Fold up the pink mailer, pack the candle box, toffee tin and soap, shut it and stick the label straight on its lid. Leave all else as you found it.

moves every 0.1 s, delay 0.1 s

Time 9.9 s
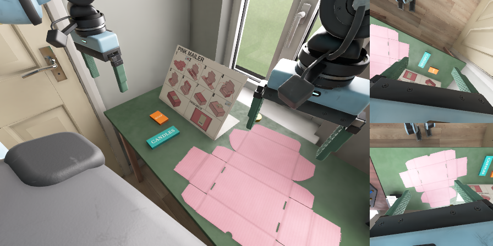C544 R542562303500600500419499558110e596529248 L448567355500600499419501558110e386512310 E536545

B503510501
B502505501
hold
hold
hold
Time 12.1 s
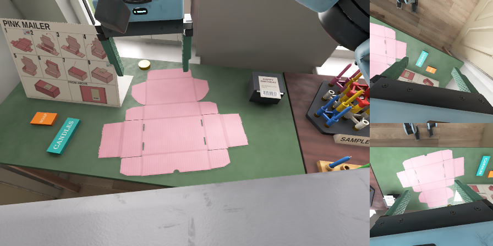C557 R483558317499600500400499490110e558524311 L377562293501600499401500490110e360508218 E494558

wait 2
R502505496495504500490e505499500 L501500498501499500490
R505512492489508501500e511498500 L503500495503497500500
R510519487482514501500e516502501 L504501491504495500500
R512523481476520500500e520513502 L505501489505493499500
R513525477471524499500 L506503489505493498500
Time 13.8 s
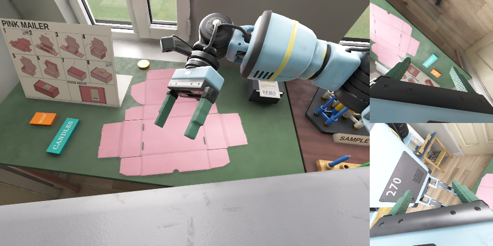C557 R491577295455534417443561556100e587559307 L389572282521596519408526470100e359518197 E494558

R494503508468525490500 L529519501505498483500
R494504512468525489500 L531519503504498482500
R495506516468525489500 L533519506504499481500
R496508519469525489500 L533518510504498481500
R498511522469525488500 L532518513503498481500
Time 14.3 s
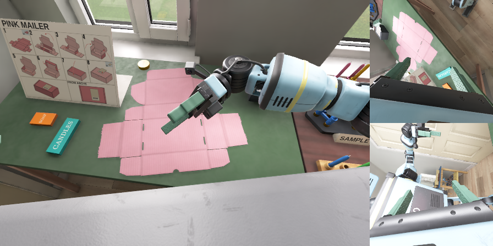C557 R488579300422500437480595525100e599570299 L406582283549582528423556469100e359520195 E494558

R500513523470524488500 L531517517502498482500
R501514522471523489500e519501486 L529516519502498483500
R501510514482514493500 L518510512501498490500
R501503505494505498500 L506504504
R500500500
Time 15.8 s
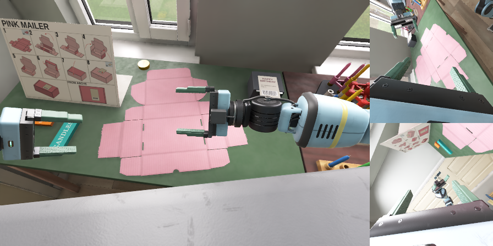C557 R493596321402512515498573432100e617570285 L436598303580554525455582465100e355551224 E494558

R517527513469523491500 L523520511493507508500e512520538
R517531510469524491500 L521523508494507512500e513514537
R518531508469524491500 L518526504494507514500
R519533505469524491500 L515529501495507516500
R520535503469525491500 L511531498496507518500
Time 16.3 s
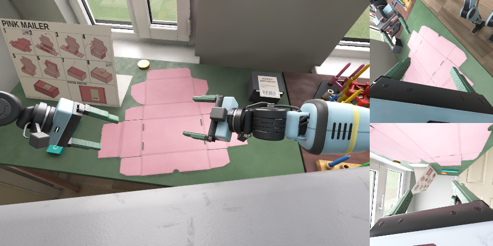C557 R503612328420545539469526408100e619568284 L448609309572569507437569463100e362562244 E494558

R520535499470526490500 L508531496497507518500
R520535495471526489500 L506532494498507519500
R521534490472526489500 L505532493500507519500
R522532486472527488500 L504532492501508519500
R523529481472527486500 L502531491502508519500e517506521
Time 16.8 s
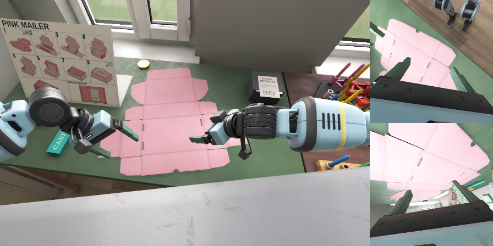C557 R514631326450579536429487431100e615572287 L453627307544590496414541471100e371568259 E494558

R522526477473527485500e484504511 L501530491503508519500
R521521475476525484500 L500527492504508517500
R519515474479522484500 L500523493505507515500
R515509478484517488500 L500516495505506511500
R510504485490511492500 L500509497504504507500
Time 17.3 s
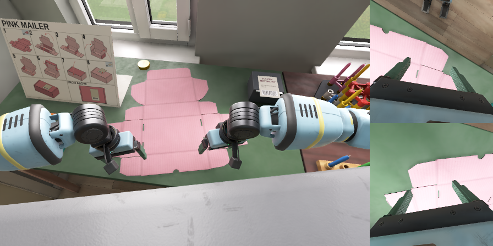C557 R525643314486599508403488479100e607575291 L453642302512599498402512486100e380572268 E494558

R505502493495505495500 L500504499502502504500
R501501498 L500502500
hold
R500500500
R500501500
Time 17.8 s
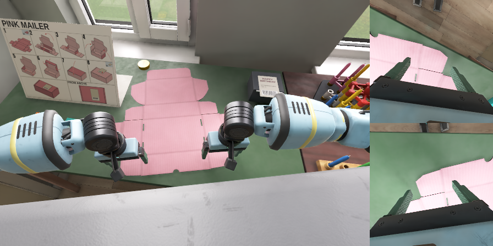C557 R528644310495600500401495490100e605576292 L453645302505600501401505490100e382573270 E494558

R500504501 L499504500
R500508503 L499509500
R500513503 L499514500
R501516502 L499516500
R501514501500501500500 L499514500
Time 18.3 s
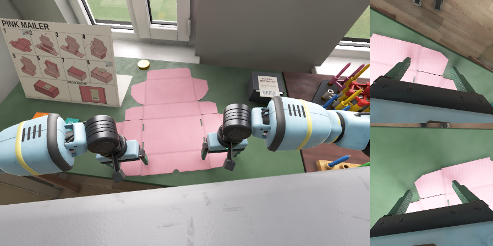C557 R528649310495600500401495490100e604578291 L453649302505600501401505490100e382575269 E494558

R500509501 L500509500
L500510500
hold
R500508500
hold
R499507500 L500508500
R494504500 L505505501
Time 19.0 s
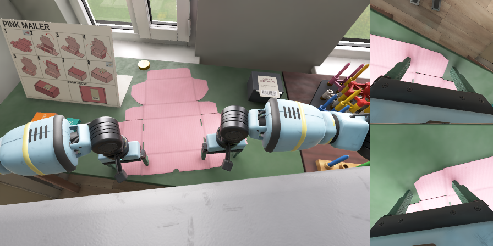C557 R528650311497600500400497491100e603579292 L453651302503600501401503490100e384576270 E494558

R490501499 L509502501
R487501499 L513501501
R489500499 L512500501
R492496499 L508497501
R496492499e501494503 L503492501500500498500
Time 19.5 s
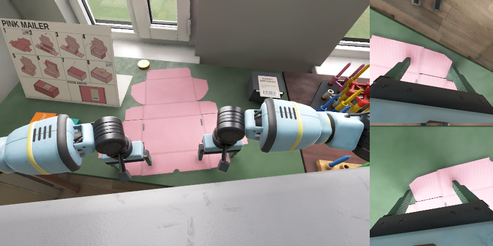C557 R525650310497600500400497491101e601580292 L456650302503600500401503490100e385577271 E494558

R496487500 L504487500
R495485500 L505485500e499491504
R493482499 L507482500
R490481499500499501490 L510480501500500499490
R487480499 L513480501
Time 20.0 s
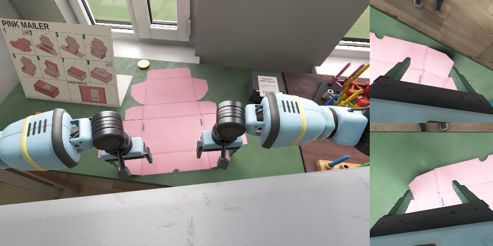C557 R523644310496600500400496491101e601577294 L457644302504600500401504490101e385574272 E494558

R483479498499500503477 L518480501500501497483
R479482498499500507500 L520482502501501493500
R475487497499499512480 L525486502501501487479
R476492497498499516500 L523491502501500484500
R477498498498500518482 L523498502502500482482
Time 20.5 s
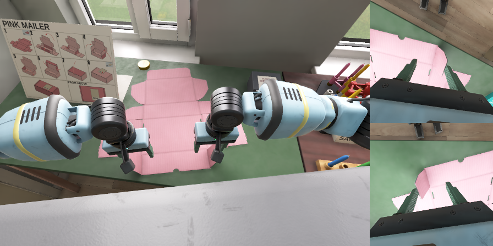C557 R516632310490600500401490491063e598574298 L465633303510599501401510491063e387572276 E494558

R478505498498500518500 L523505502502500482500
R478511498498500518495 L522511502502500483496
R481520498498500516500 L518520502501500485500
R484523499499500513500e503515489 L515524502501500487500e499515489
R489523499500500508500 L511524501501500492500
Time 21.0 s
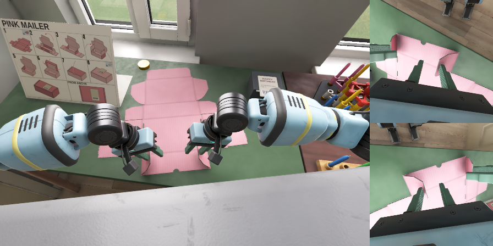C557 R504635308461592496408461491040e601581292 L476636304539592503408539491041e385578270 E494558

R495520500 L506521500
R497517499 L503516500
R499510500500500499510 L500510500500500501510
R504498501500500496500 L496498500500500503500
R511487504501500492540 L490486502499500507540
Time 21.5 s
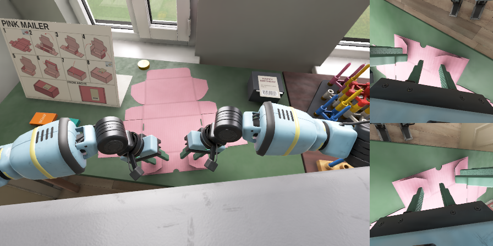C557 R500644308455589496411455491046e600585289 L479645304545589504411545491041e387583268 E494558

R518478513501500488540 L480478510499500513540
R526477525501500483536 L471476520499500517536
R527487540502500482500 L466486533498500518500
R525499553502500484500e484480519 L465498546498500516500e513481522
R521507561501500488500 L468507555498500512500e518486521
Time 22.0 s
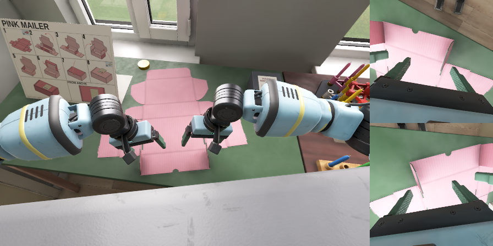C557 R511636319478597498403477491100e597577296 L468636313522597503403522491101e387574275 E494558

R517510564501500491500 L471511559499500509500e522493519
R514513563501500494500 L474514558500500506500e525498518
R512514560501500496500 L477514556500500504500e528499517
R510515552 L481515548e530501516
R507516542501500499500 L485516539501500502500
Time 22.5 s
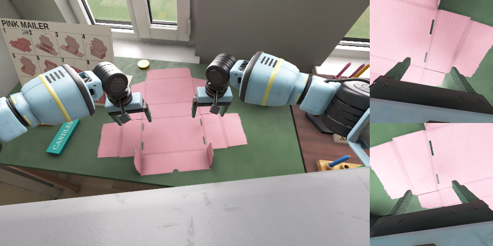C557 R520641352493600499401493490100e583571304 L452642343507600500401507491101e400570285 E494558

R504518526501500499500 L490517525
R502517513 L496517512
R501514504 L499514503
R500509501 L500510501
R499505500 L500505500500500500500
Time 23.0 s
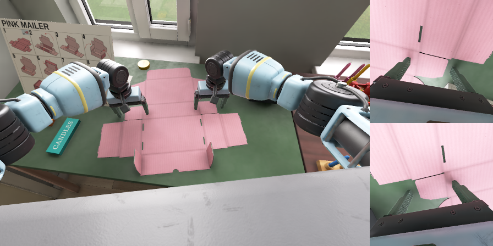C557 R523650364495600499401495490100e571573306 L448650355505600501401505491101e411572289 E494558

hold
hold
R493503498 L505503501
R488502497500500501500 L509502502
R485501497 L512501502
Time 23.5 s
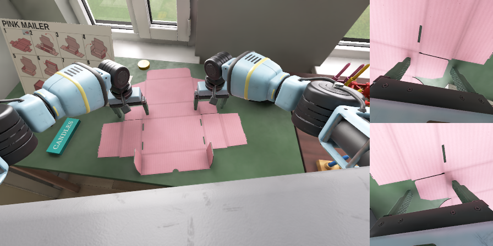C557 R522650364496600500401496491101e570574306 L448650355504600500401504490101e412573290 E494558

R489500498 L510500501
R493497499 L507497500
R497493499 L504492500
R496487499 L504487501
R495485499 L505485500
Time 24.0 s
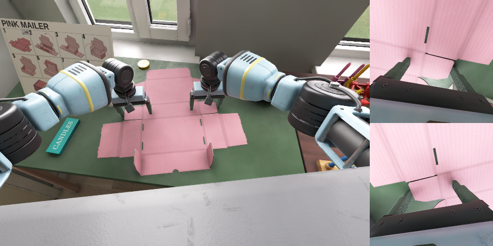C557 R519649363496600499401496491101e569573306 L451649355504600500401504491101e413572290 E494558

R493482499 L507483500
R490481499500500501491 L510481501500500499490
R487480499 L513480501
R482480498500500502482 L518480501500501498483
R480483497499500506500 L520482501500501494500e500492503
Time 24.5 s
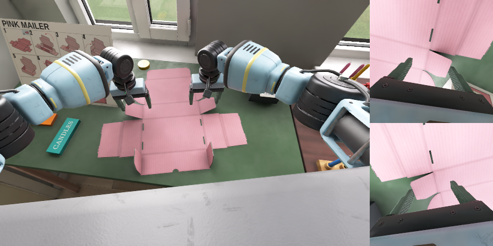C557 R516639364496600500400496491092e570569308 L453639356504600501401504490092e412568291 E494558

R475486497499499512480e503497501 L525486502501501488480
R476492497498499515500 L523492502501500485500
R476498497498500517483 L523498502501500483482
R477505498498500518500 L522505502502500482500
R478511498499500517495 L522511502502500483495
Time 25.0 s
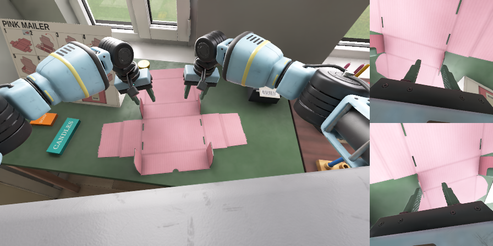C557 R505631362478597498403478491046e571569308 L464631357522597502403522491045e411567292 E494558

R482520498499500515500 L518520501501500485500
R484524498499500513500 L516524501501500487500
R489523500499500507500 L510524501
R494521500500500503500 L506521501
R497516500 L503516501
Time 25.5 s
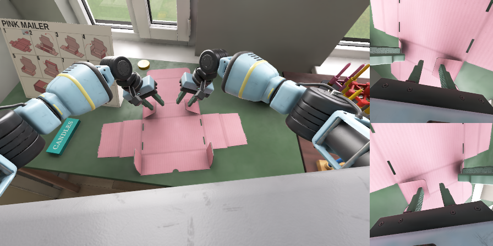C557 R496641361455589495411455492041e568577304 L473641358545589504411545492040e414576288 E494558

R500511500500500499510 L500510500500500500511
R504498500500500496500 L497498499500500503500
R509486498501500493540 L491487496500499507540
R519479491501500488540 L483479488499500512540e478482502
R528477482501500483536e528481506 L476476479498500517535
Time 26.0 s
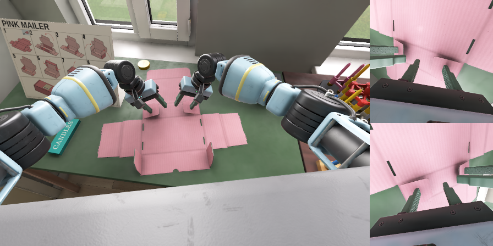C557 R497642361459591496409459492065e568577304 L473642357540591504409541492065e414577288 E494558

R535484472501500482500e535484502 L470484467498500518500
R540497465501500485500e538492496 L467496459498500515500
R546508468501500489500 L461507460498500511500
R551512474500500492500 L455511466499500508500
R556516479499500494500 L449516471499500506500
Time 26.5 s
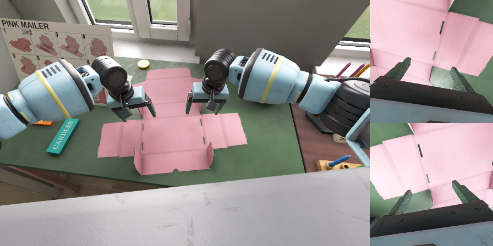C557 R516637347486599500401486491101e587571303 L456637340514599502401514491100e396569283 E494558

R556516484500500495500 L448517475499500504500
R548517488500500496500e532498483 L455517480499500503500e473498477
R535517491e522498487 L466517484499500503500e482498483
R520516496500500499500 L480516492
R509516498500500499500 L491517497
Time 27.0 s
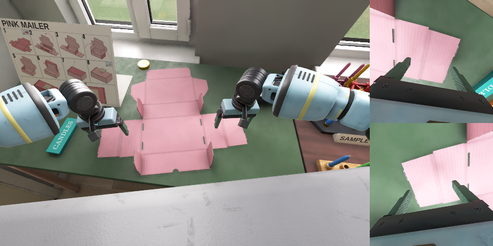C557 R542645339494600500401494491101e606572294 L432645328506600501401506491100e380569271 E494558

R502513499 L498513499
R500508500 L500508500
hold
hold
R496503501 L505503501
